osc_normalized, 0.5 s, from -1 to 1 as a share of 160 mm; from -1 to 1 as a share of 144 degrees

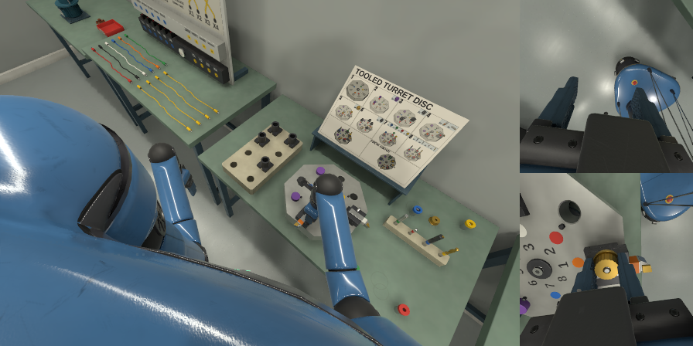R 453 14 946, 0 0 -100, -97 25 0, 31. L 314 488 956, 0 0 -100, 25 -97 0, 74. Base. Head 28 58. Camera 91 33 1742, 46 25 -85, 48 -88 0

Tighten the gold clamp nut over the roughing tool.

[0.004, 0.002, -0.005, 0.000, 0.000, -0.195, 0.04, 0.000, 0.000, 0.000, 0.000, 0.000, 0.000, -0.58, 0.000, 0.000, 0.000, 0.000, 0.000]
